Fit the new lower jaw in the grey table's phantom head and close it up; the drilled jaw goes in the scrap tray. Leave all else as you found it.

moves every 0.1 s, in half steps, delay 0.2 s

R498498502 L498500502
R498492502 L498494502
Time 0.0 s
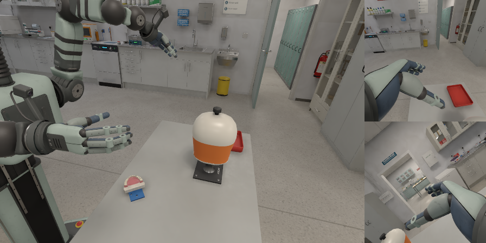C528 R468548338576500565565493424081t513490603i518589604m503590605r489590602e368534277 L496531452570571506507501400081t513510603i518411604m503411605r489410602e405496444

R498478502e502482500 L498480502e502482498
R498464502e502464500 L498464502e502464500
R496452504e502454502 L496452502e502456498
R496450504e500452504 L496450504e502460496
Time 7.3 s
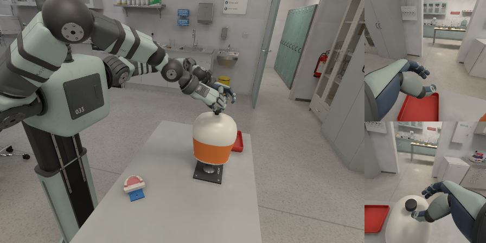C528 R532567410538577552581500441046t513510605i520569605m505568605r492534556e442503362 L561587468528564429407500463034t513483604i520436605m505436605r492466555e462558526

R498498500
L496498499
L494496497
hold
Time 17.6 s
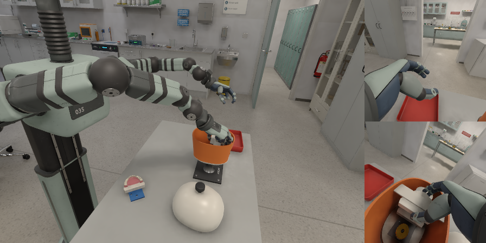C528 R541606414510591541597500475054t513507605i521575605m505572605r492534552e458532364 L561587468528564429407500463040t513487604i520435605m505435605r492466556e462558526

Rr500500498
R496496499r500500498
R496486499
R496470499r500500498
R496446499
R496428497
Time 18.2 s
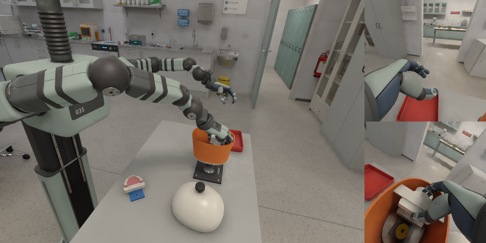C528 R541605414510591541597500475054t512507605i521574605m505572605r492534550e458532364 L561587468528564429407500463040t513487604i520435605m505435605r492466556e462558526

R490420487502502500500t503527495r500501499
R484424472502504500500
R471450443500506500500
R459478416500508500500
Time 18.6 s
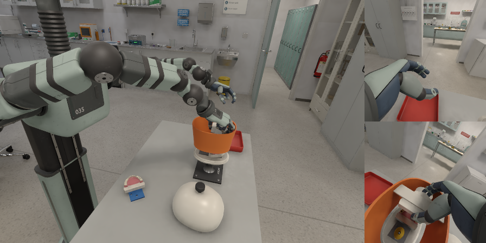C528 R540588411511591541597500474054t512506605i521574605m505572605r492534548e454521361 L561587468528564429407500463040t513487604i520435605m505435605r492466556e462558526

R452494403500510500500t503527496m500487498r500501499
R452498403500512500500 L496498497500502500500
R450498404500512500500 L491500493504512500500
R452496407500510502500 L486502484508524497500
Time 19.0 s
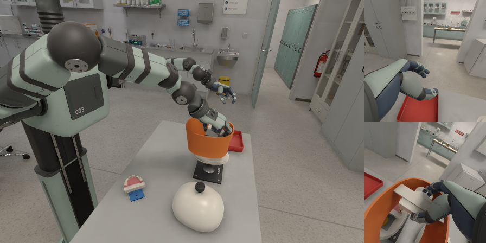C528 R532586395514591540595500468054t512506605i521574605m505572605r492535548e449514349 L561587467528564429407500463040t513487604i520435605m505435605r492466556e462558526

R452498407500510502500 L482504472514540496500
R452498405500510500500e457494429 L477506461520552496500
R452498405500510500500 L474506453524560495500
R451498401500512500500 L469508449526566497500t500499500i500501500
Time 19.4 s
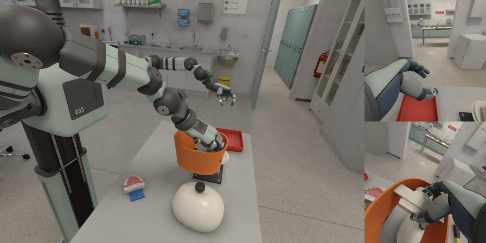C528 R522586372517591539591500460054t513506605i520574605m505572605r492536547e438509330 L557589462510571430401504491040t513487604i520435605m505435605r492466556e465553525

R452498403500512500500 L469508447524568495500
R452498407500510502500 L469508449524566495500i500500501
R450498408500510502500 L469508447524566495500m500501500
R452498407500510500500 L469508445523566493500
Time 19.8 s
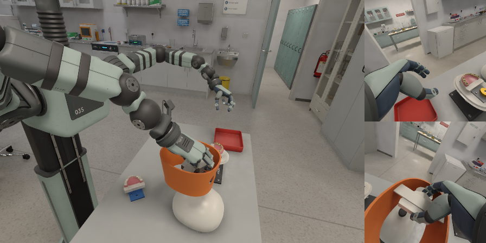C528 R513586353520591537588500453054t513506605i520574605m505572605r492536547e429508319 L552591453484581444406505535039t513486604i520435605m505435605r492466556e472542520

R455498411500510500500 L467510446519568488500i500501499
R458498421500510500500 L465510448512568480500i500501499e538480449
R468498441500508500500 L464510450507566477500
R477498463 L463510450507566477500
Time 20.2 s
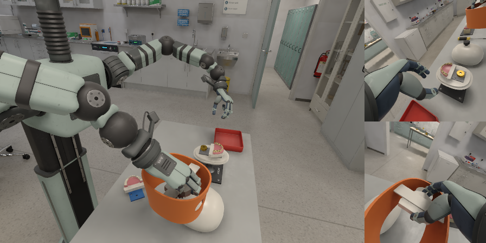C528 R503586332523591536584500445054t513506605i520574605m505572605r492536547e412510306 L544594441468591473440503580038t513486604i520436605m505436605r492466556e484530505

R488496481 L466512452507566477500
L465512450507566477500
R498498498500502500500 L463514450507566477500
R498498500 L464516454505562477500
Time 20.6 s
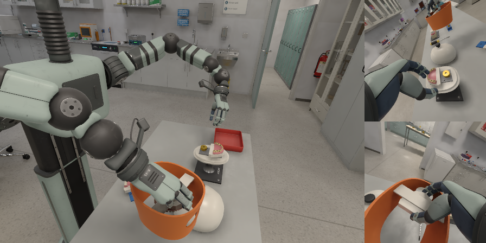C528 R500586327524591535583500444054t513506605i520574605m505572605r492536547e408511304 L537597431476597493487505599038t513486604i520436605m505436605r492466556e490525493

L469522462503556479500
L474530469500550482500
L478540472496546484500
L481546478494542487500
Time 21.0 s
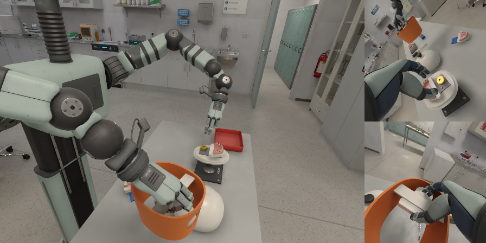C528 R500586326524591535582500443054t513506605i520574605m505572605r492536547e408511304 L531603422490600502531501595038t513486604i520436605m505436605r492466556e494521480

L484540484495536489500
L486530488497526490500
L491516493497514494500
hold
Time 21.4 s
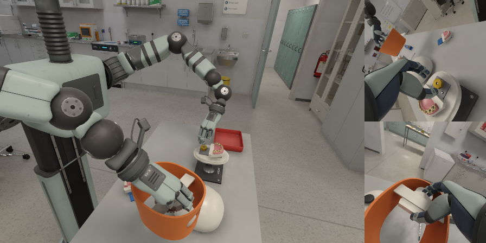C528 R500586327524591535582500443054t513506605i520574605m505572605r492536547e408511304 L529611418499600501554500584038t513486604i520436605m505436605r492466556e496523474

hold
hold
hold
hold
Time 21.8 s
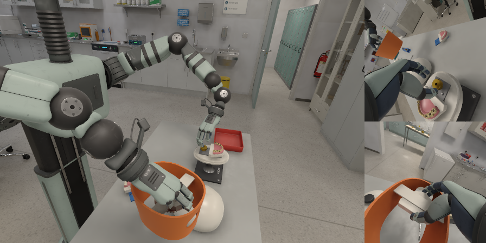C528 R500586327524591535582500443054t513506605i520574605m505572605r492536547e408511304 L528612418500600500557500582038t513486604i520436605m505436605r492466556e497524473

hold
R498498502 L498498502
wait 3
L499510506
L501522510
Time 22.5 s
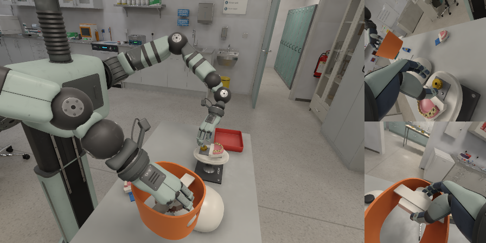C528 R500586327524591535582500443054t513506605i520574605m505572605r492536547e408511304 L529612418500600500557500582038t513486604i520436605m505436605r492466556e497524473

L501526510
L499524506t500498500i500501500m500501500
L496514502t500495500i500505500m500505500
L496506500t500492500i500508500m500508500
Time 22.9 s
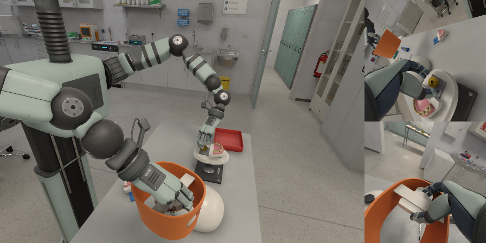C528 R500586327524591535582500443054t513506605i520574605m505572605r492536547e408511304 L529617419500600500557500582038t513486604i520436605m505436605r492466556e498527472

Lt500490500i500510500m500510500
L498500500t500489500i500511500m500498500
Lt500496500i500498500
Lt500501499i499501499m500503499
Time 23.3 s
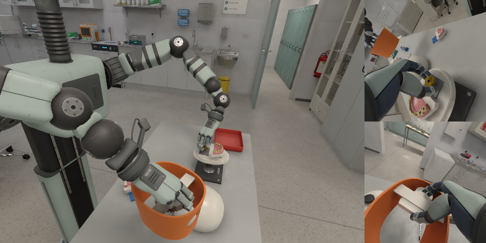C528 R500586327524591535582500443054t513506605i520574605m505572605r492536547e408511304 L529618419500600500557500582025t513479604i520442605m505440606r492466556e498527472

Lt501490496i498507497m500510497r500500499
L498500502t502478491i498515496m500516495r500500497
Lt503472487i498518494m499518493
Lt503472487m499518493
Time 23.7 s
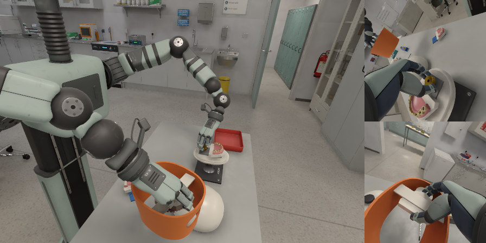C528 R500586327524591535582500443054t513506605i520574605m505572605r492536547e408511304 L529618419500600500557500582021t513475604i520443605m505440605r492466555e498527472

Lr500500498
Lr500500498
Lr500500498
L500500502500496500500r500500498
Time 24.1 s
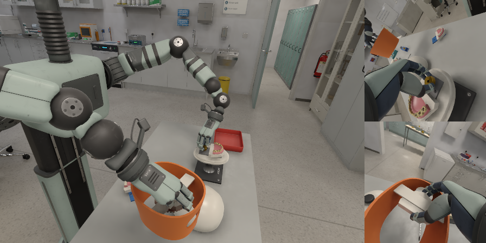C528 R500586327524591535582500443054t513506605i520574605m505572605r492536547e408511304 L529618419500600500557500582017t513473603i521446605m505442605r492466552e498527472

L500500502500478500500
L500498502500454500500r500500498e492506545
L500498504500426500500
L502500504500404500500
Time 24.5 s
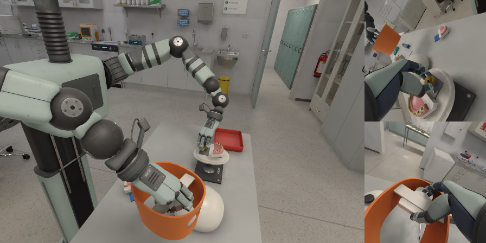C528 R500586327524591535582500443054t513506605i520574605m505572605r492536547e408511304 L528618419500600500543500590017t513473603i521446605m505442605r492466550e497527477

L502500504500394500500r500499499
L504500503500392500500
L504502503500392500500
L507502505500396500500e499492496
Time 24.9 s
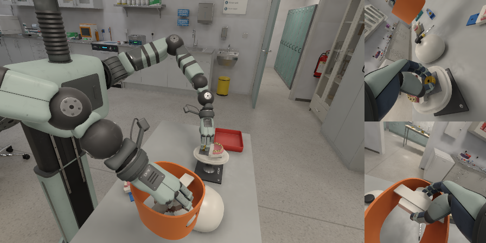C528 R500586327524591535582500443054t513506605i520574605m505572605r492536547e408511304 L528618419499600500472500596017t514473603i521446605m505442605r492465548e492527490

L507500505500414498500r500499499
L505500507500438498500
L505500507500464498500
hold
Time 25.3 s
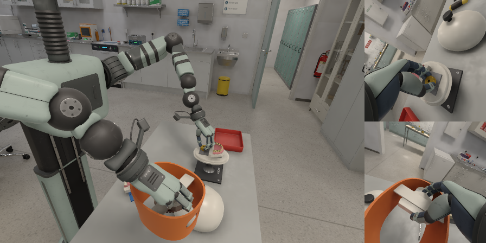C528 R500586326524590535582500443054t513506605i520574605m505572605r492536547e408511304 L528618419500600500421500562017t516473603i521446605m505443605r492465547e493525487

hold
Lt498472487m500514494r500499500
L503500508502494500500t497474488i496515495
L501500506502474500500t496476490i497513496m500512495
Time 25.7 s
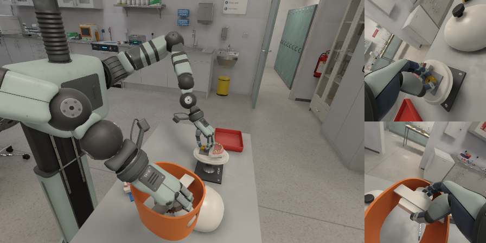C528 R500586326524591535582500443054t513506605i520574605m505572605r492536547e408511304 L528618419500600499418500557017t517474604i521446605m505444605r492464547e493524486

L497502504500450500500t496478491i497512496m500511495e513490446
L497502504500430502500t496480492m500511496e518490419
L499502504502420502500t497481493i498511497
L499502504502412500500t498482493m499512496
